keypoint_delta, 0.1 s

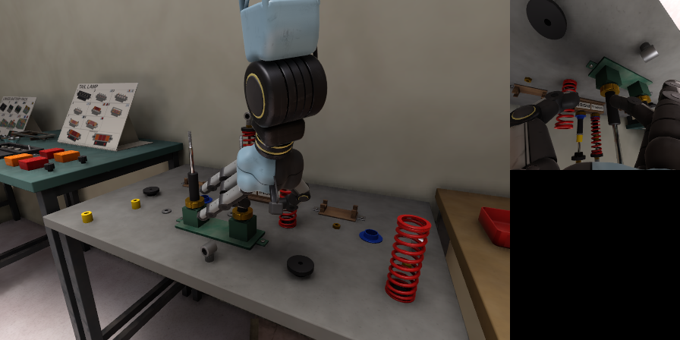R 14 236 501, -8 84 54, -100 -7 -5, 48, tips 0 -37 158, 30 118 163, 0 35 160, -30 121 160. Camera 343, 0 30 95, 100 0 0

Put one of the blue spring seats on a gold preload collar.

R549485505485500501501501496t500504499i500507494m500495500r500504496
